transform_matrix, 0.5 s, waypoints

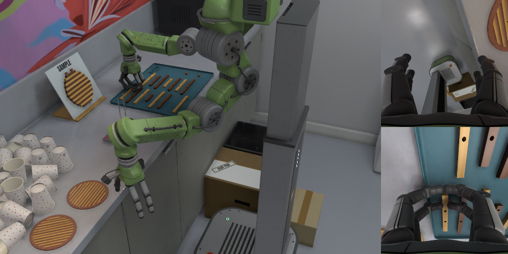R 658 -172 8, 0 0 -100, -100 0 0, 0, tips 18 -8 130, 18 5 130, -18 12 130, -18 -11 130. L 251 517 43, 0 0 -100, 87 -50 0, 126, tips 18 74 147, 18 -74 147, -18 -74 147, -18 74 147. Base. Camera -308 1288 940, 34 -75 -56, -92 -40 -3
right matrix: 0.000 -1.000 -0.001 0.658 -1.000 0.000 -0.004 -0.172 0.004 0.001 -1.000 0.008; gripper: 0.000; thumb: 0.018 -0.008 0.130; index: 0.018 0.005 0.130; middle: -0.018 0.012 0.130; ring: -0.018 -0.011 0.130
left matrix: 0.498 0.867 0.000 0.251 0.867 -0.498 -0.003 0.517 -0.002 0.001 -1.000 0.043; gripper: 0.126; thumb: 0.018 0.074 0.147; index: 0.018 -0.074 0.147; middle: -0.018 -0.074 0.147; ring: -0.018 0.074 0.147
base: 0.000 0.000 0.000

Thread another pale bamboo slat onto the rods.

right matrix: -0.006 -1.000 -0.001 0.653 -1.000 0.006 -0.004 -0.161 0.004 0.001 -1.000 0.042; thumb: 0.018 -0.006 0.129; index: 0.018 0.002 0.128; middle: -0.018 0.009 0.129; ring: -0.018 -0.007 0.129
left matrix: 0.500 0.866 -0.006 0.251 0.866 -0.500 0.000 0.518 -0.003 -0.005 -1.000 0.043
